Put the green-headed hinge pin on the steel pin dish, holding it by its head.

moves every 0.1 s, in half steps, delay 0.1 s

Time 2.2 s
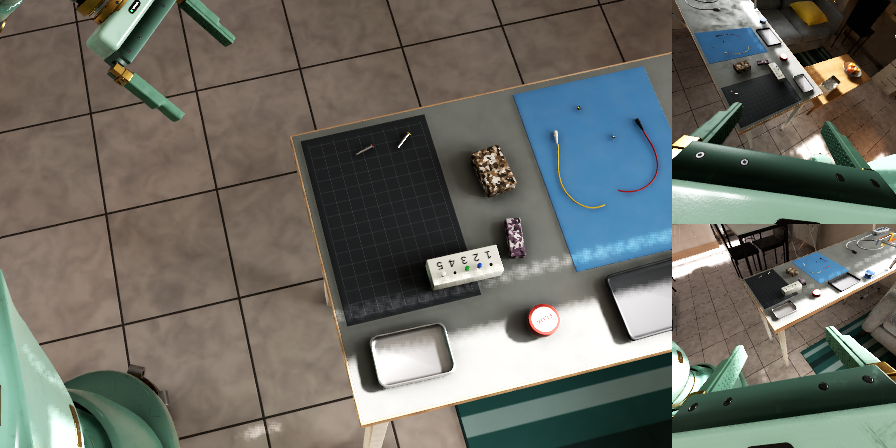C568 R512731243520553582598488484110e457754173 L464723388569561462456495410110e378740426

hold
L505502497
L516508490500498500500
L535518483500496500500
R498498500 L553526476502494500493
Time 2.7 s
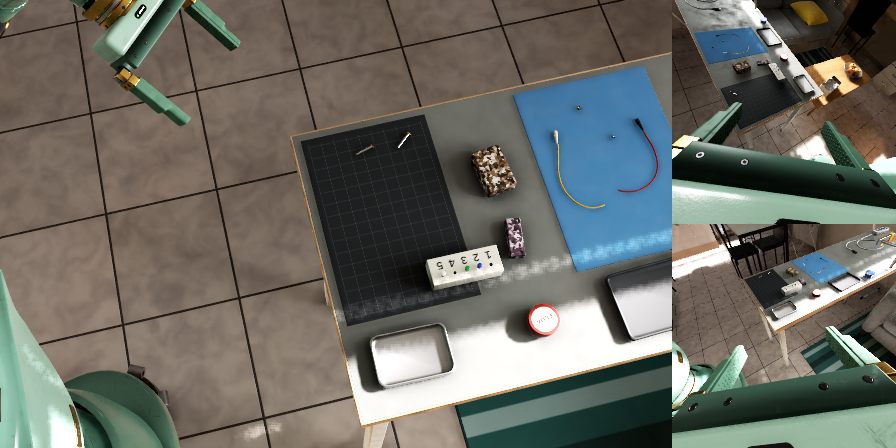C568 R512731243520553582598488484110e457754173 L468725386570562463457495410110e381740426

L568532469502494500500
L579538462502492500491
L586542459500490500500e584532479
L586542459500490498491e583534473
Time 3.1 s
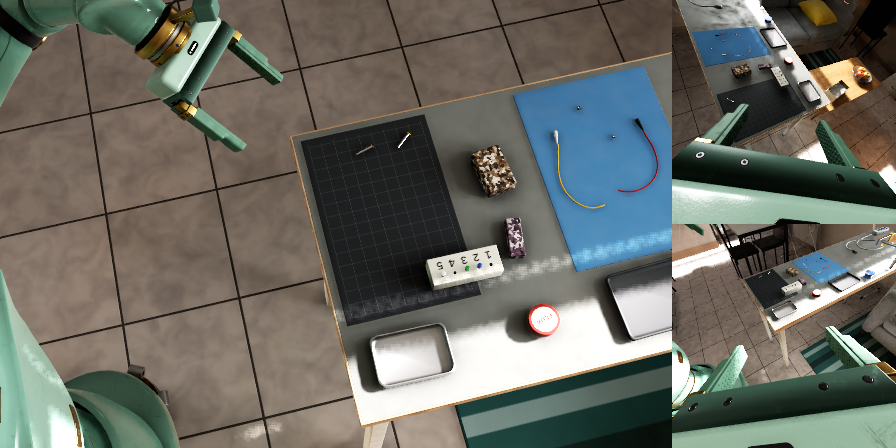C568 R512731244520554582598488484110e457754173 L484733378571563468462495408094e397745423

L586544459502492498500e578530468
L586544459502492498490
L584544459502490500500
L585548461502490500491
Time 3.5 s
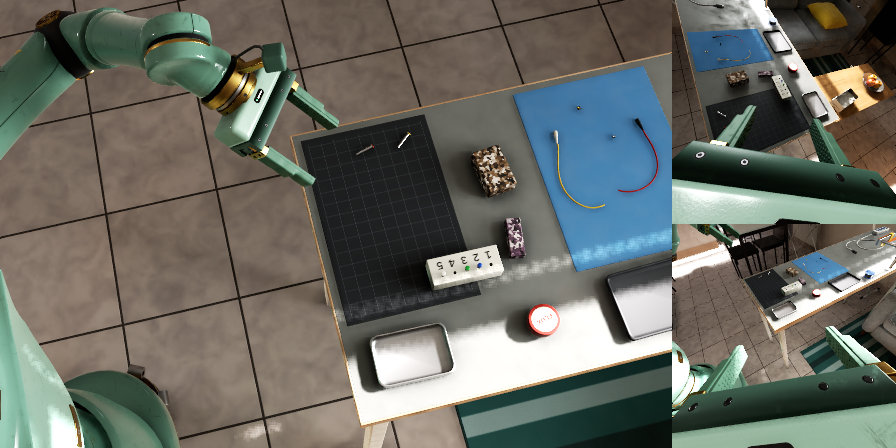C568 R511731243520554582598488484110e457754173 L503743369573563473468497405075e413750415

L585548461502490498500
L583550461502490498491
L581550463502490500500e556514454
L581552465500492500491e549498461
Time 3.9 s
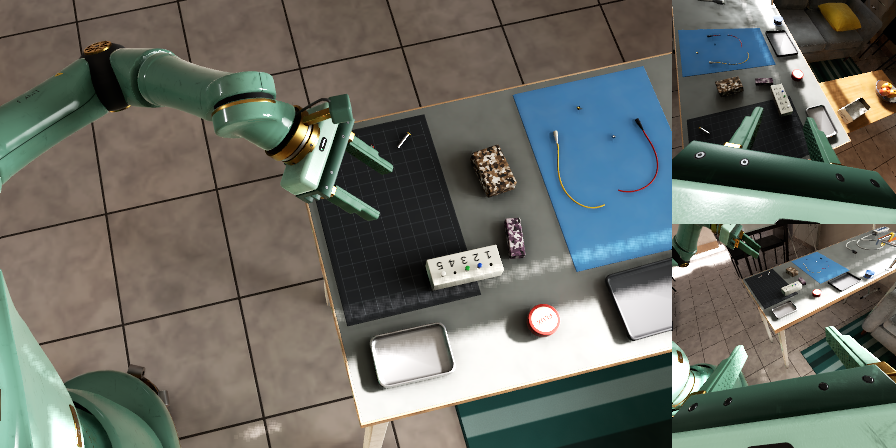C568 R512731243520554582598488484110e457754173 L521754361574564479474498403057e427754405

L581556465500492498500e547492463
L578560466502490498492e545494459
L572562471502490498500e541496458
L560558477502492498500e535498461
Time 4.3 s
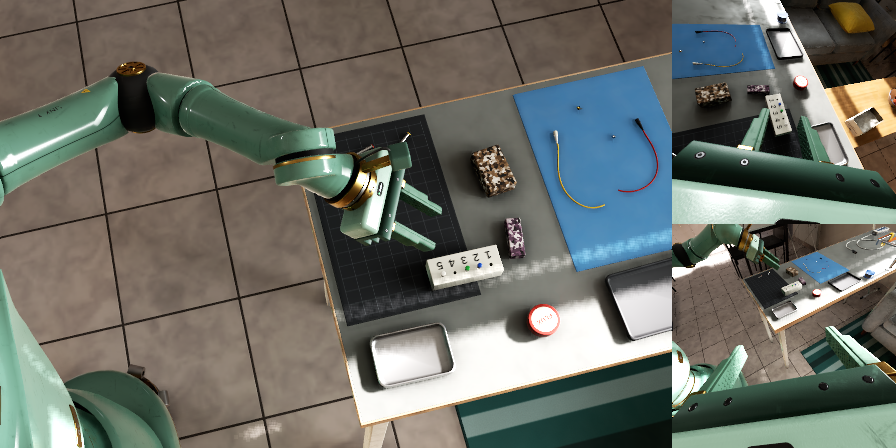C568 R512731243520554582598488484110e457754173 L538767353575564485480500402040e437752397

L543548487500494500500e523502471
L525534494500496500500e515498484
L512520498e507494493
hold
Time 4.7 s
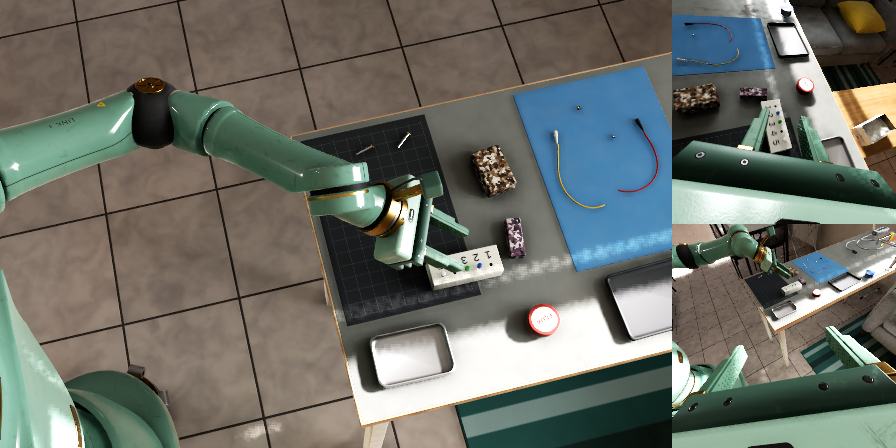C568 R512731243520554582598488484110e457754173 L545776351575565487483500401040e441751392

hold
hold
L500502500500498500496
L504510499
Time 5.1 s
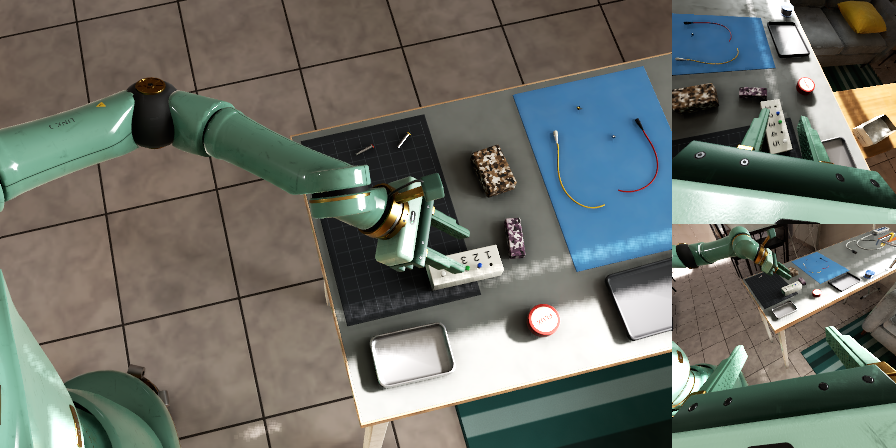C568 R512731243520553582598489484110e457754173 L545776351575564488483500401036e441751392

L509520497500500500496
L514534498
L519542497500500498496
L515540496
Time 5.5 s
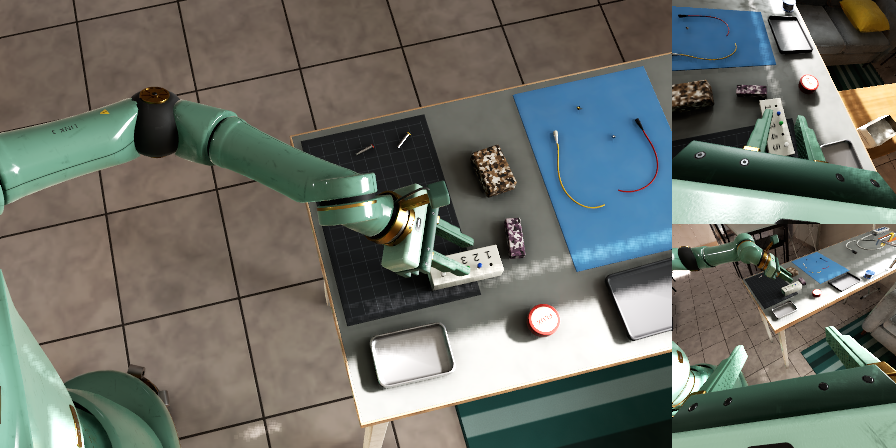C568 R512731244520554582598488484110e457754173 L548783350575564487483500401028e442754388

L511534498500500500496
L506524499
L502516498500500500496
L500508500
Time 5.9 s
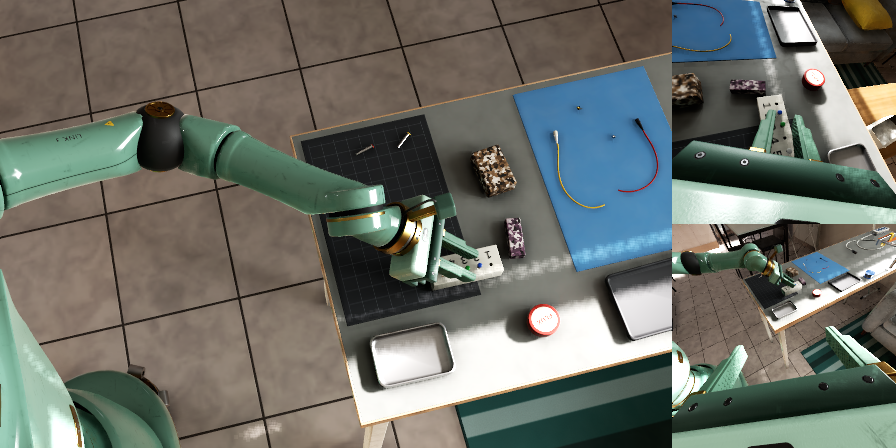C568 R512731243520554582598488484110e457754173 L550789350575564487483500401020e442757386

L500502500
L500500500
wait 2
L498498500500500500496
hold
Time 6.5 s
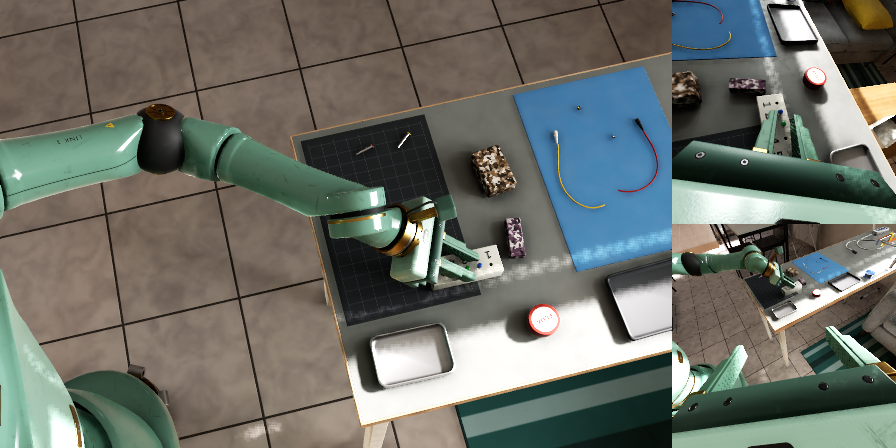C568 R512731243520553582598488484110e457754173 L550790350575564487483500401020e442757385

L498498500500500500496
hold
L500500500500500500497
hold
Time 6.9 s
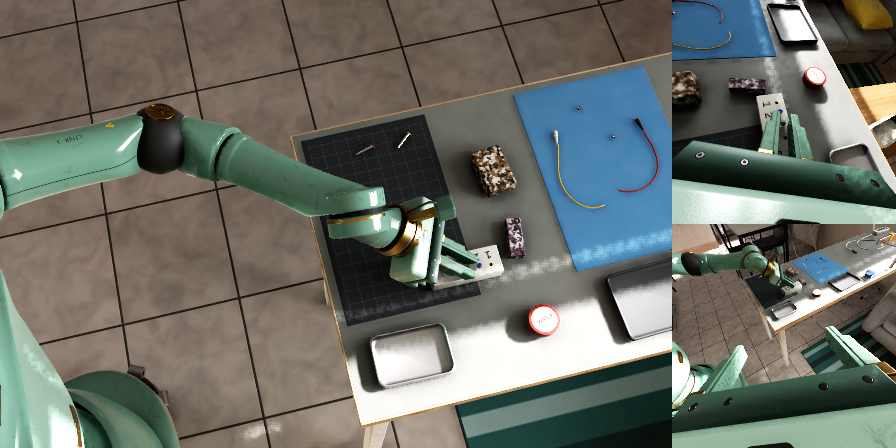C568 R512731243520553582598488484110e457754173 L550790350575565487483500401009e442757385

L498498500500500500497
L498498500
hold
hold
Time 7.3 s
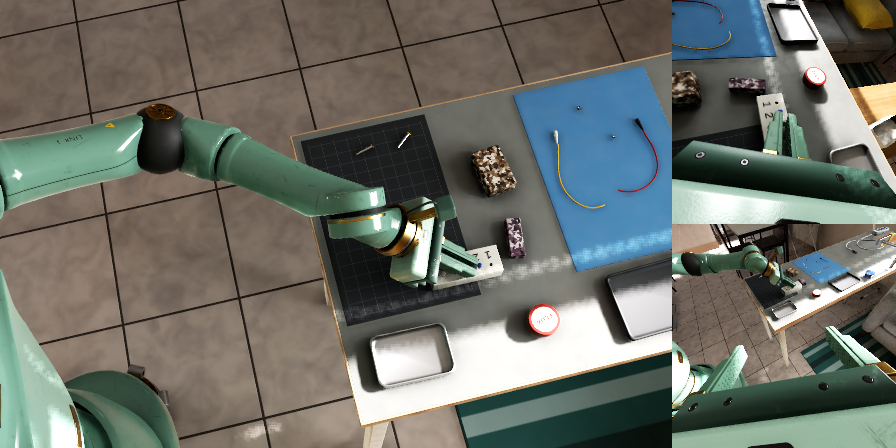C568 R512731243520553582598488484110e457754173 L550790350575565487483500401006e442757385

hold
hold
L498498500
hold
L498498500
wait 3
L498486500
L498474500
L498462500
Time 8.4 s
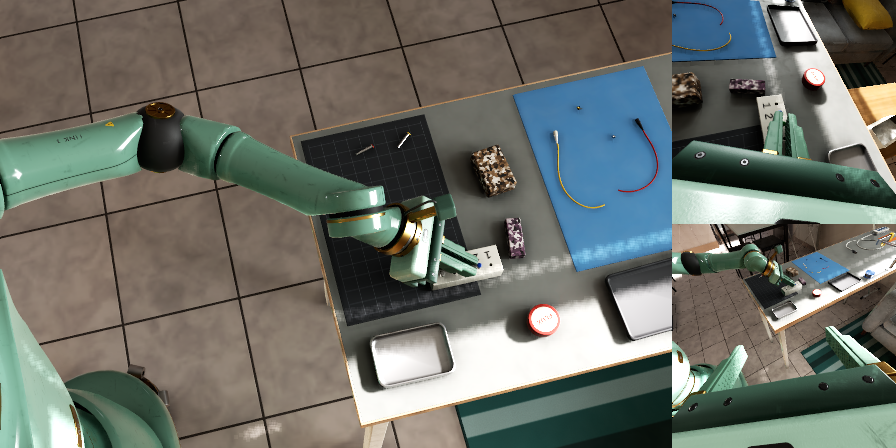C568 R512731243520553582598488484110e457754173 L550787350575565487483500401006e442756386

L496456497
L483448481500500502500
L464450460501500506500e507456519
L445464438502500511500e509446518
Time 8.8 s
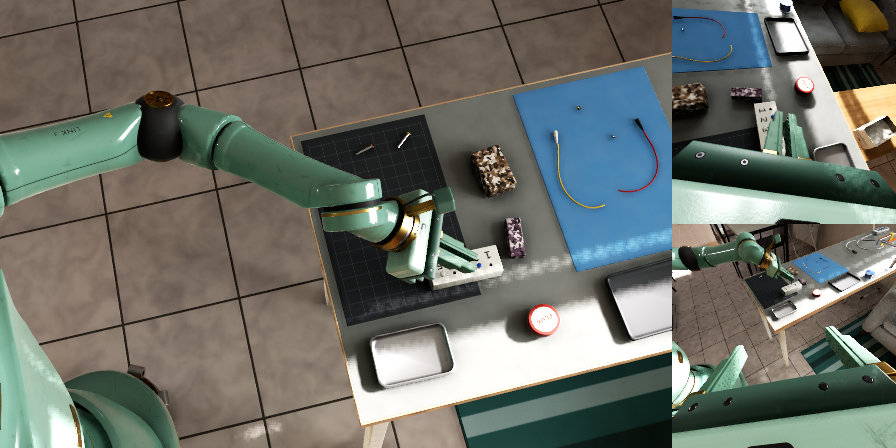C568 R512731244519553582598488484110e457754173 L546777346574566488483500401006e443750389

L433486426502502514500e511452510
L428504419502502514500e514456500
L430514422504502515500e518458491
L438526431504502515500e517470484
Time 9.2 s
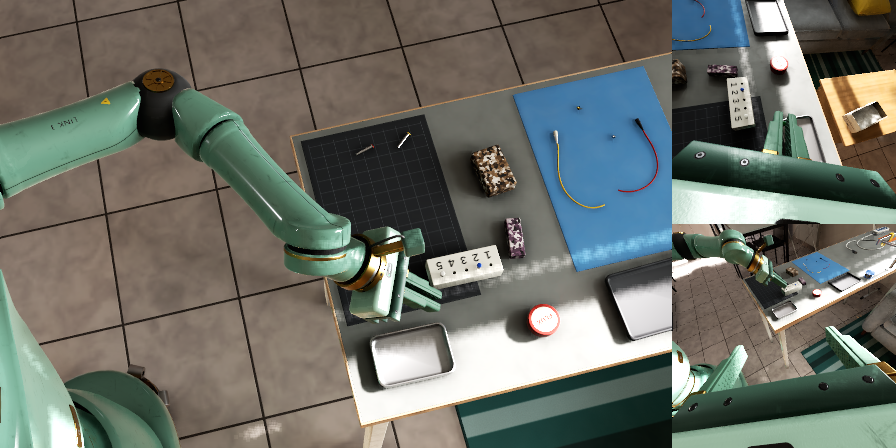C568 R512731244519553582598489484110e457754173 L532776329568573488483501402006e446740390

L449536443502500512500e515482482
L467538464500500510500e512486486
L484532483e508496491
L495516495
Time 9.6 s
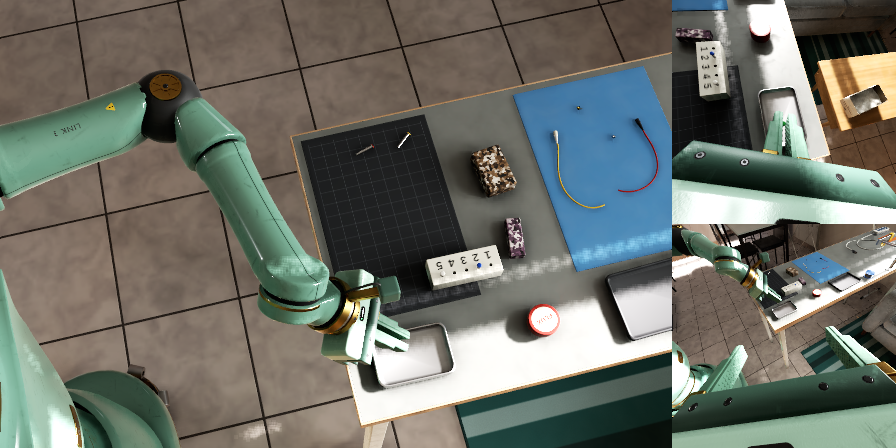C568 R512731243520553582598488484110e457754173 L524784321563577489482500402006e449737387

L498504500500500502500
hold
hold
L502508500
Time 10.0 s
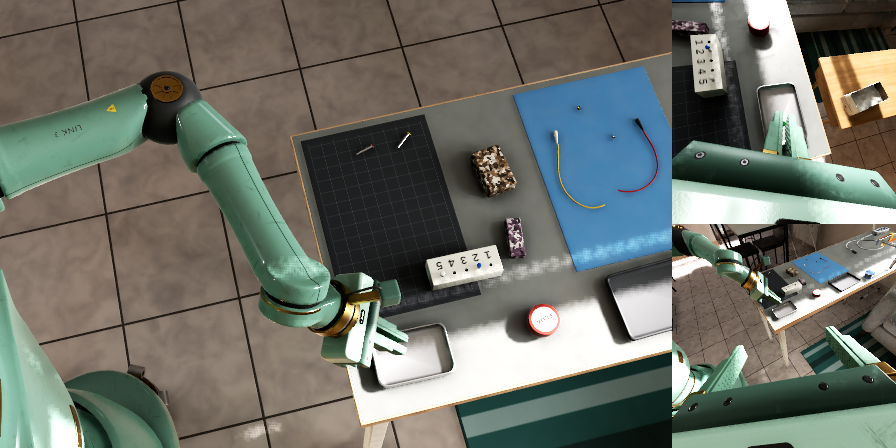C568 R512731243520553582598488484110e457754173 L524785321562578489482500402006e449737387

L504518499
L512526498
L519526497
L521522497
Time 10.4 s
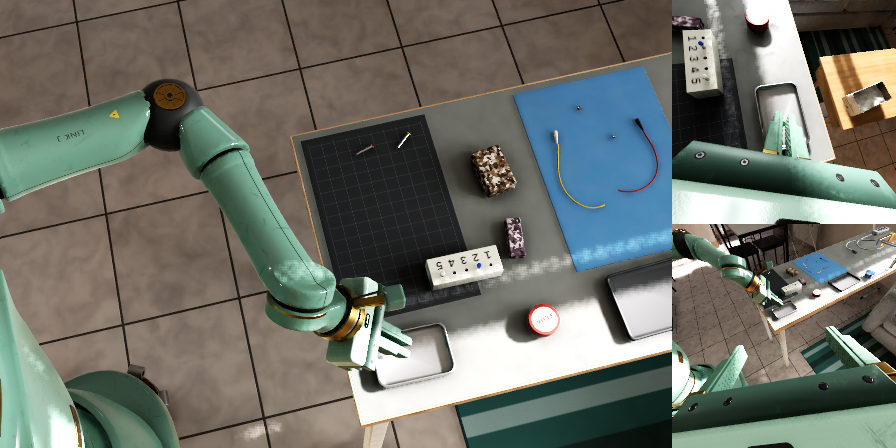C568 R512731243520554582598488484110e457754173 L527790321562578489482500402006e449741384

L519516497
L519514497
L514520498
R500500500 L511524498
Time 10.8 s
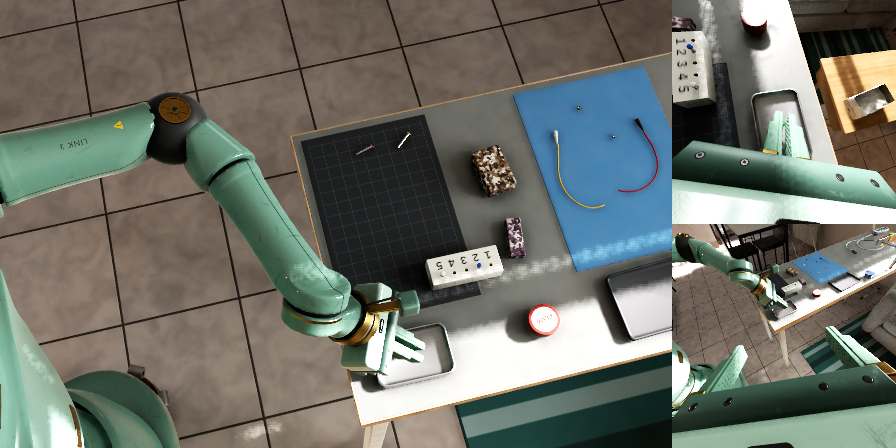C568 R511731243520554582598488484110e457754173 L531793320562578489482500402006e450743381

L508516499
L504508501
hold
hold
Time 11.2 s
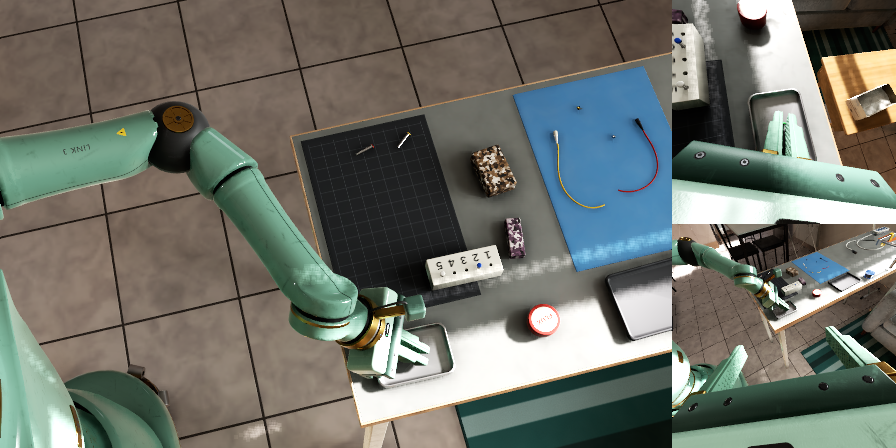C568 R512731243520553582598488484110e457754173 L532796320562578489482500402006e450744380

hold
L500498500500500500512
hold
hold
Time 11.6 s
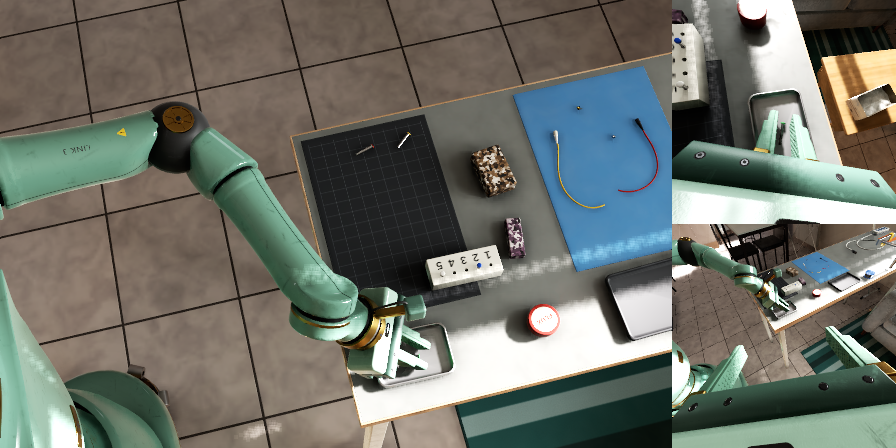C568 R512731243520553582598488484110e457754173 L532796320562578489482500402018e450744380

hold
L498492500
L498482500
L496464501
L489444502
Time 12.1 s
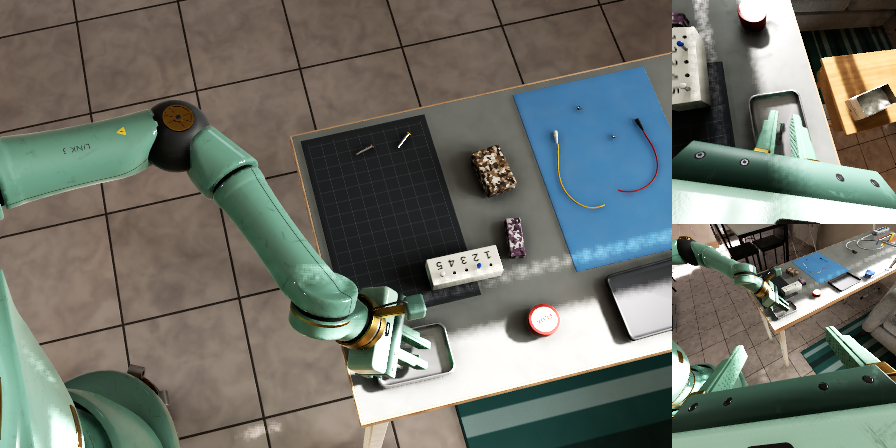C568 R512731243520553582598488484110e457754173 L532793320562578489482500402018e451742381

L475430504500500500512
L456422507
L448428508500500500522
L450436508
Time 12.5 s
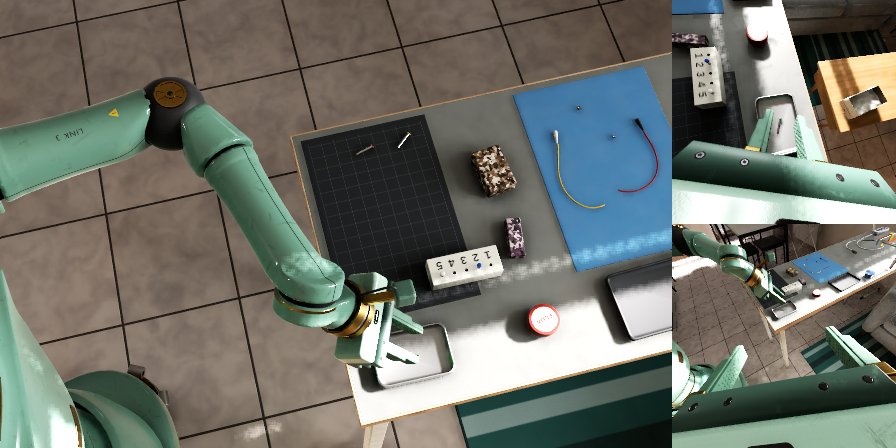C568 R512731243519553582598488484110e457754173 L526778321562577489482500402043e449733387

L458450507500500500515
L471468505
L483482503
L492492501
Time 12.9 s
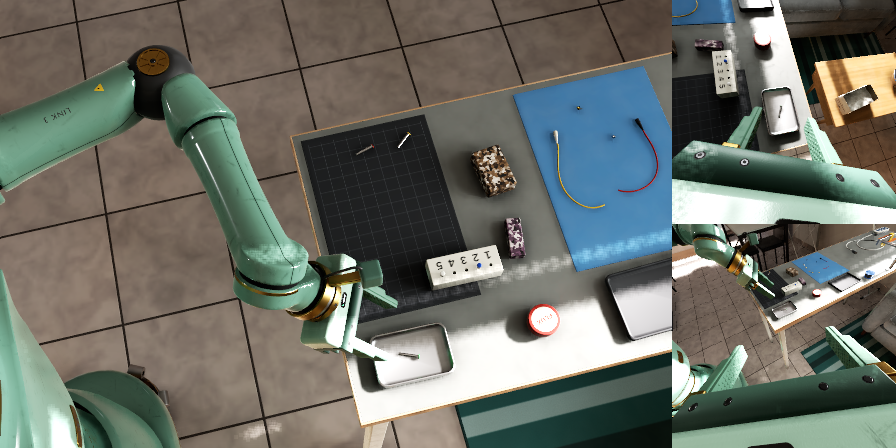C568 R512731243519553582598488484110e457754173 L518769322563577489482500402060e447728391

hold
hold
hold
hold
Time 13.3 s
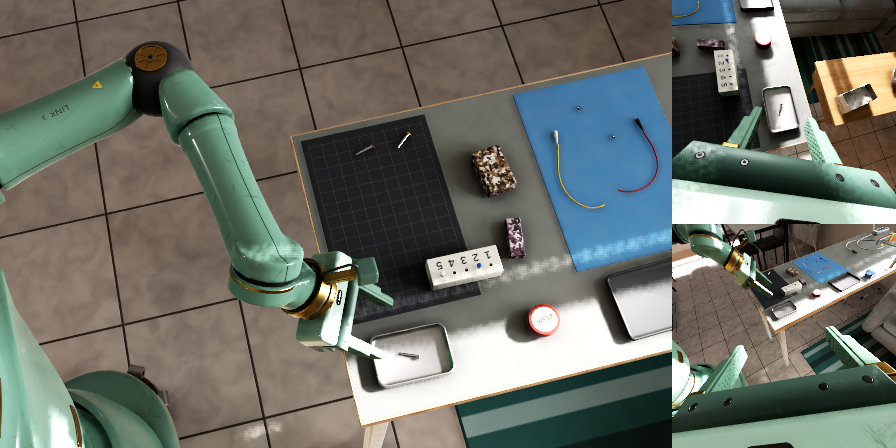C568 R512731243520553582598488484110e457754173 L517768323562577489482500402060e447728391

hold
hold
hold
hold
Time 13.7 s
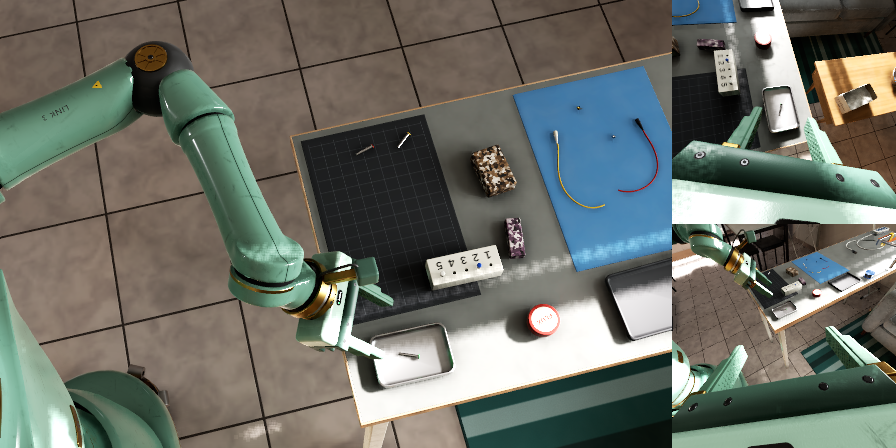C568 R512731243520553582598488484110e457754173 L517768323562577489482500402060e447728391

hold
hold
hold
hold
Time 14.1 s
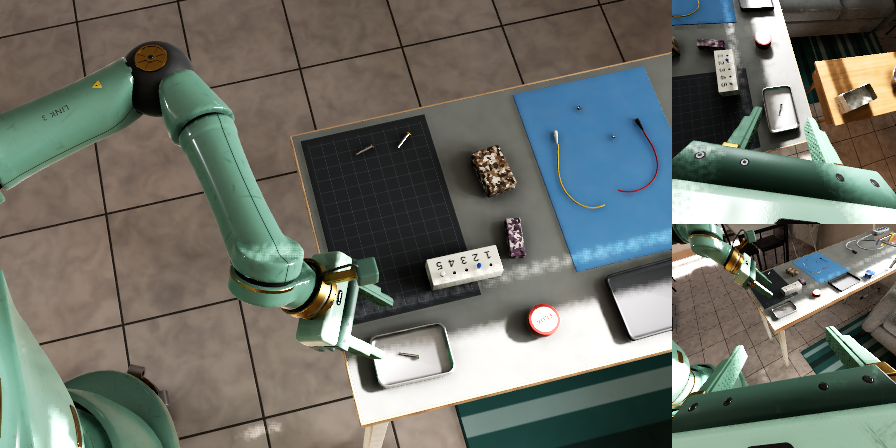C568 R512731243520553582598488484110e457754173 L517768323562577489482500402060e447728391

done
